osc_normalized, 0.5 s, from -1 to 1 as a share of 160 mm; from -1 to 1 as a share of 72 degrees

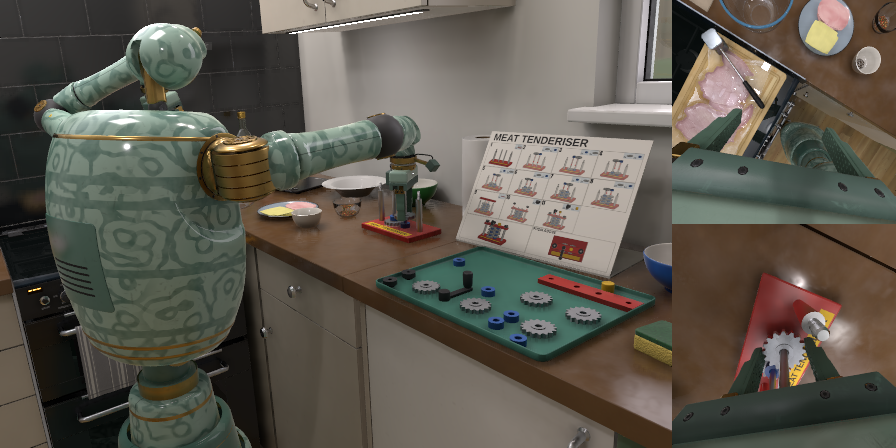R 633 -212 56, 0 0 -100, -96 -28 0, 54. L 336 330 284, 29 0 -96, 0 -100 0, 110. Base. Camera -594 -989 446, 74 61 -27, 62 -78 -6

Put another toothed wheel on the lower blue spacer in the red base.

[0.000, -0.007, 0.001, 0.000, 0.000, 0.000, -0.26, 0.000, 0.000, 0.000, 0.000, 0.000, 0.000, -1.00, 0.000, 0.000, 0.000]
